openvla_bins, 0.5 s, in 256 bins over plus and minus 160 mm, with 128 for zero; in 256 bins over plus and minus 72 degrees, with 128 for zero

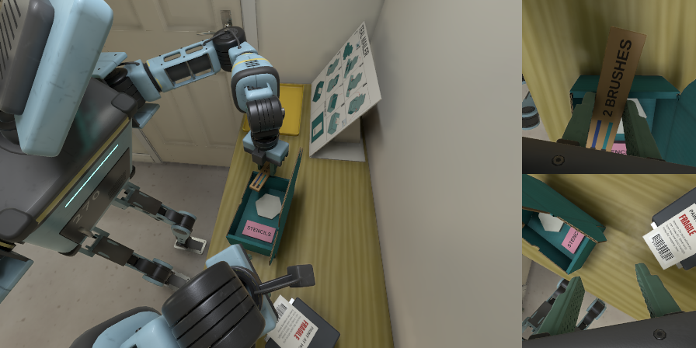R -11 182 408, 15 26 95, 49 82 -30, 58. L 17 -16 684, 5 55 83, 86 40 -32, 31. Base. Camera 668, -5 -55 -83

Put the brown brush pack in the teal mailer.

128 128 128 128 128 128 133 111 185 95 127 118 113 66 128 128 128
